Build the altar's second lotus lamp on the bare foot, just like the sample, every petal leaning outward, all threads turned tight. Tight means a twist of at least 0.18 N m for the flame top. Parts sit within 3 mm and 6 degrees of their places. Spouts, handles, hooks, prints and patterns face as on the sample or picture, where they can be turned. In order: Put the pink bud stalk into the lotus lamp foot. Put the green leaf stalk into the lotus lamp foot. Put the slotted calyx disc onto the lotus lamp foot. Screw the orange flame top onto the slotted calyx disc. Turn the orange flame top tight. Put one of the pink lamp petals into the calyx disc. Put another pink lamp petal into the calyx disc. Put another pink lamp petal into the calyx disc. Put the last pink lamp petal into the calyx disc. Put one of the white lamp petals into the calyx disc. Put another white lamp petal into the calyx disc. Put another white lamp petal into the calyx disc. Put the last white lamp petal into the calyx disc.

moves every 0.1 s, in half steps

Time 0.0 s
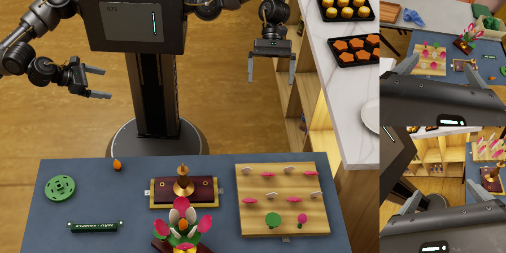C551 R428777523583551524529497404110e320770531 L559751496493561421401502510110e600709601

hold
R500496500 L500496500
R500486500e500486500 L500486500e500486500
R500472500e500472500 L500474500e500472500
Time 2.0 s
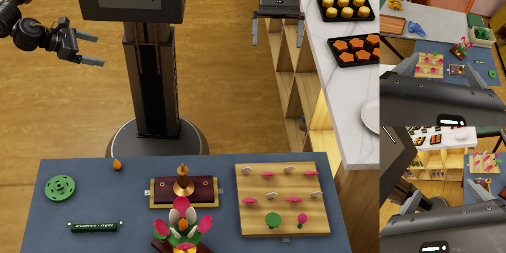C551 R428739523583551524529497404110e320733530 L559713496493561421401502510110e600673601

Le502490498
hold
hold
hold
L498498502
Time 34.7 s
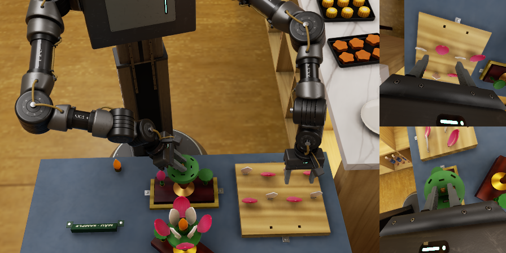C551 R492809461557582501502500400023e392737458 L583811446500599488400500498067e583715510

hold
R500504500500500500515
hold
hold
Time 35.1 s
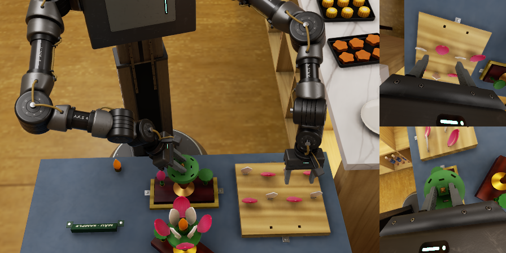C551 R492810461557582501502500400037e392737458 L583811446500599488400500498067e583715510

hold
hold
hold
R494480499
R484462500502500502512
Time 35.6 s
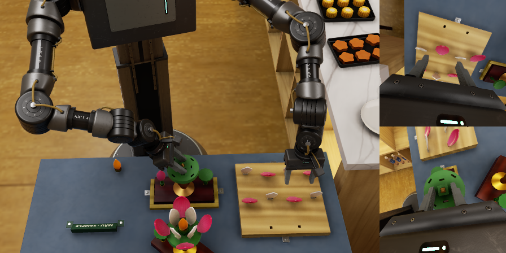C551 R492808461557582501502500400038e392737458 L583811446500599488400500498067e583715510

R459458509505506507500
R436474521507512514500
R417504531509518523500
R408532537512524527500
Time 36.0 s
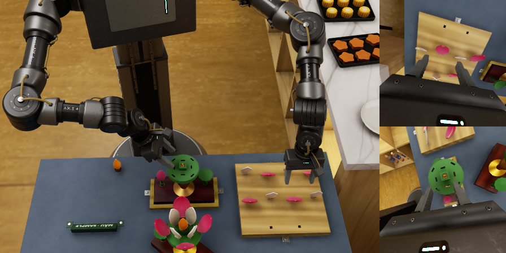C551 R480803465550587500494504400050e386731456 L583811446500599488400500498067e583715510

R405548541514526530500
R405550543512526529500
R402550544510528531500
R402550544508528530500
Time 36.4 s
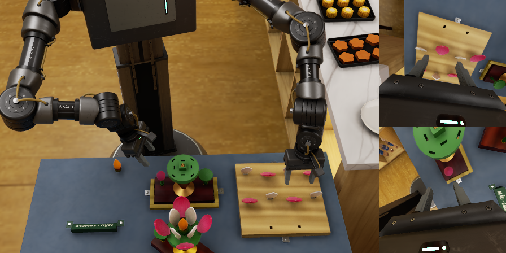C551 R460813473531595500473509404050e382732457 L583811446500599488400500498067e583715510

R405548541508528530500e495512503
R403548540506528530500e497512503
R407544539504528528500e502508502
R414542538503526525500e508500500
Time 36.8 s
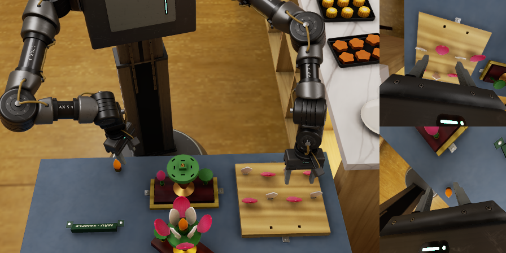C551 R443822480514599500456506411050e380735458 L583811446500599488400500498067e583715510

R432532530502520521500e513498499
R455520519500514516500e511502498
R477510509e506504499
hold
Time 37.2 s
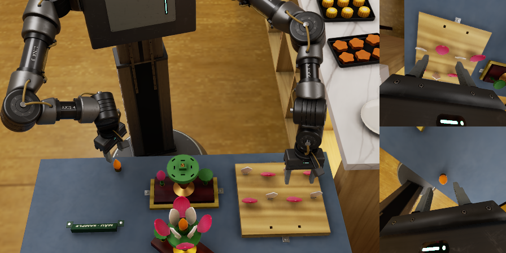C551 R430828486500600500443500418050e382735458 L583811446500599488400500498067e583715510

hold
R500500500
R500502500
R500516502
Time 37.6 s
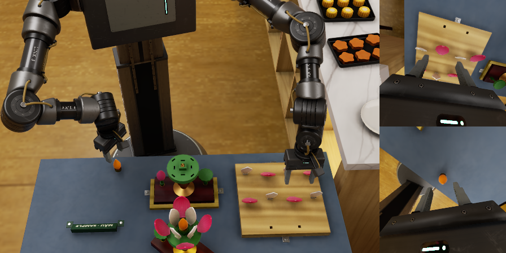C551 R430828486500600500444500417050e382735458 L583811446500599488400500498067e583715510

R500532500
R500552500
R500566500
R500570500
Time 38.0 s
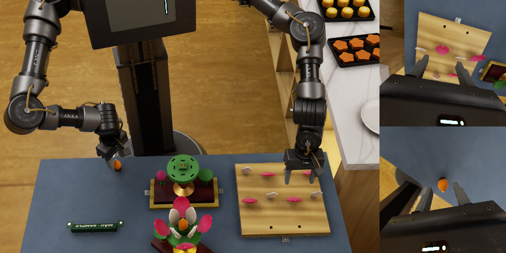C551 R430840486500600500444500417050e381742461 L583811446500599488400500498067e583715510

R500562500
R500548500
R500532500
R500518500
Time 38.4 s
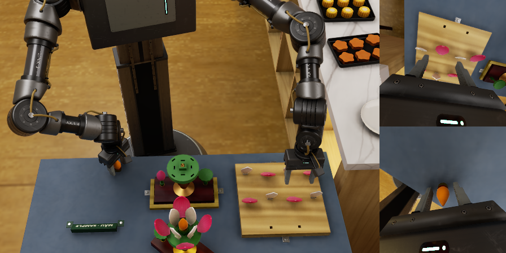C551 R430849486500600500444500417050e381749464 L583811446500599488400500498067e583715510

hold
hold
hold
R500498502500502500471
hold
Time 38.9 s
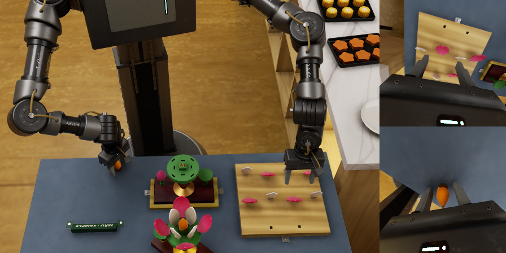C551 R430849486500600500443500418049e381750464 L583811446500599488400500498067e583715510

R500500500500500500500
hold
hold
hold
hold
R500500500500500500494
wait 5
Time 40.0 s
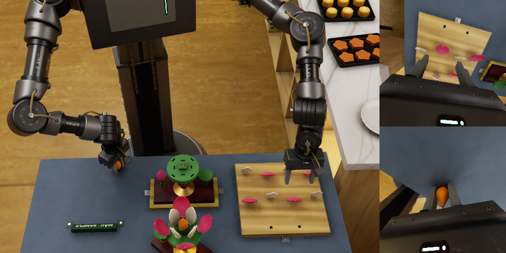C551 R430849486500600500443500418026e381750464 L583811446500599488400500498067e583715510

R500478500
R500452500
R507424497500494500500
R515410495500484500500e523434470
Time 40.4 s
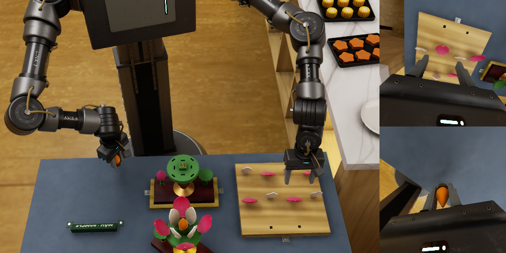C551 R431838485500600500446500416026e381745462 L583811446500599488400500498067e583715510

R536408485500464500500
R554418477502444502500
R568436472502430502500e573428475
R574450471500424500500e580424481
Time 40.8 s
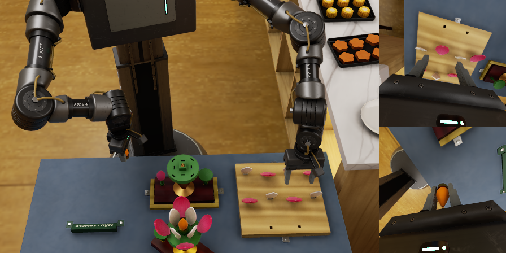C551 R442823481500600500483500401026e392730456 L583811446500599488400500498067e583715510

R572458469500424500500
R572458469500424500500
R572460471500426498500
R574460471500424498500
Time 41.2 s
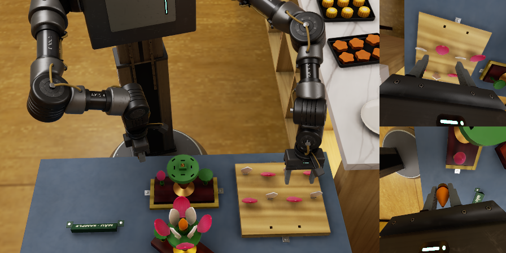C551 R456815475500600500530500405026e406719454 L583811446500599488400500498067e583715510

R574460469500424500500
R574460469500424500500
R574460471500424498500
R572458471498424498500
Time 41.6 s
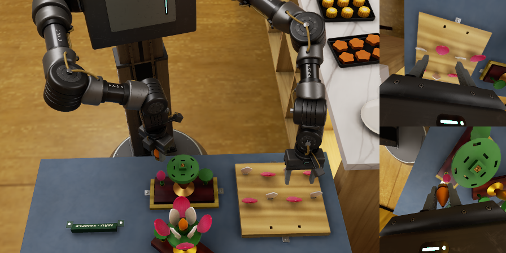C551 R473806468500600501580500440026e419710456 L583811446500599488400500498067e583715510

R572458469498424498500
R570462470498424500500
R568474472500428500500
R560488476500436500500
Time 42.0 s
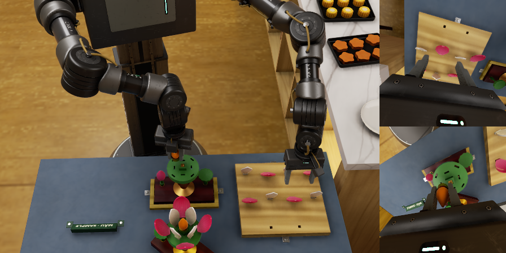C551 R487800462500600501599500488026e431702461 L583811446500599488400500498067e583715510

R538512484500460500500
R513530495498484500500
R500526500
R498510500
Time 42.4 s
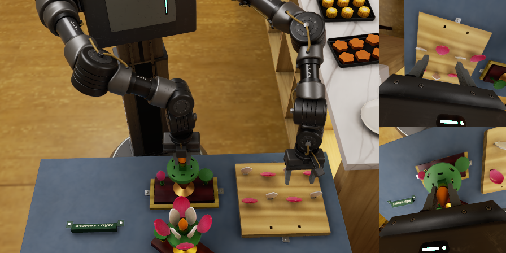C551 R491804461500600500600500500026e437704464 L583811446500599488400500498067e583715510

hold
hold
R500502502
R500506502
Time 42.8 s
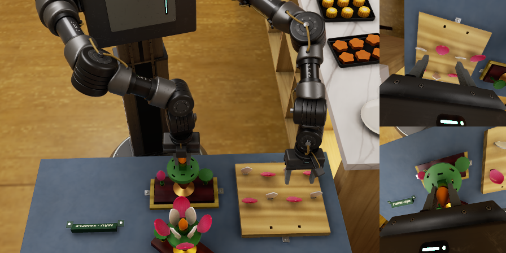C551 R491805461500600500600500500026e437704463 L583811446500599488400500498067e583715510

R498512502
R498514502
hold
hold
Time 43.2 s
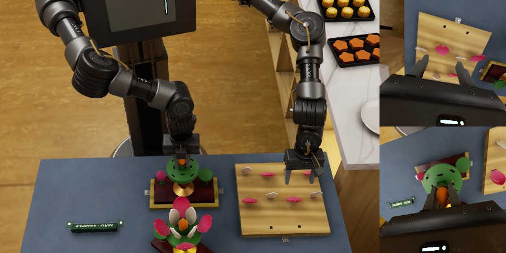C551 R491806461500600500600500500026e437706464 L583811446500599488400500498067e583715510

R500504500502546500500
R500504500502592500500
R500504500500614500500
R500504502500618500500
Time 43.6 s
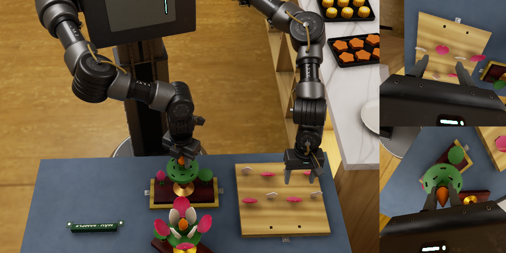C551 R491806461500600500581500442026e436710463 L583811446500599488400500498067e583715510

R500504502502618500500
R500504502502616500500e496516499
R500504502500618500500e498498502
R498504502500618500500e498502500
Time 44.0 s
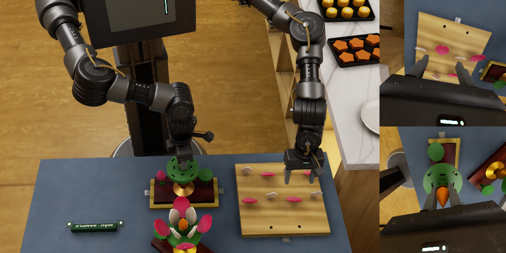C551 R491806461500600500512500401026e435713463 L583811446500599488400500498067e583715510

R498504502502616500500e498502500
R500504502502618500500e498502502
R500504502500618500500e498502502
R500504502500620500500e498500502
